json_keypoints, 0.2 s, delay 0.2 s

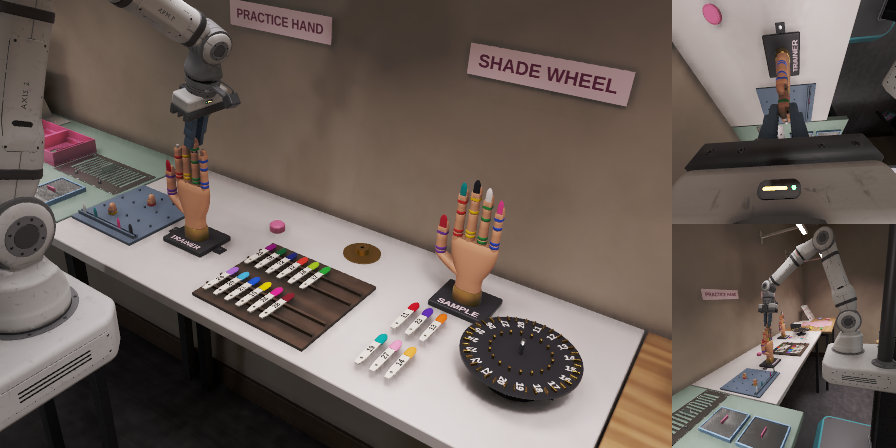R 504 55 1051, 0 28 -96, -100 0 0, 16. Base. Camera -357 -896 1558, 72 49 -49, 58 -82 4
{"arm": {"points": [503.8, 21.5, 1166.3, 522.0, 54.6, 1051.1, 486.4, 54.5, 1050.9]}, "base": [0.0, 0.0, 0.000]}

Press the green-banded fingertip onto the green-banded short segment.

{"arm": {"points": [504.8, 22.4, 1148.1, 514.8, 55.1, 1032.7, 494.8, 55.0, 1032.7]}, "base": [0.2, 0.0, 0.000]}
